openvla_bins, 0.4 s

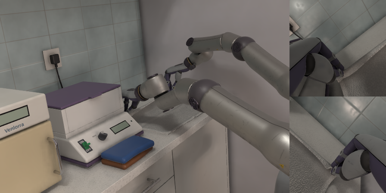R 129 -37 1646, -16 91 38, -91 -28 30, 0, tips 17 43 138, 23 58 139, 6 57 138, -12 53 134. L -78 65 1377, -23 80 56, 69 54 -48, 0, tips 16 -47 136, 23 -59 139, 6 -61 137, -12 -53 133. Camera 1368, -10 -96 -27

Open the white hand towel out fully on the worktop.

126 140 134 130 127 131 0 128 128 128 128 128 128 128 128 128 128 128 128 126 140 133 128 128 130 0 128 128 128 128 128 128 128 128 128 128 128 128
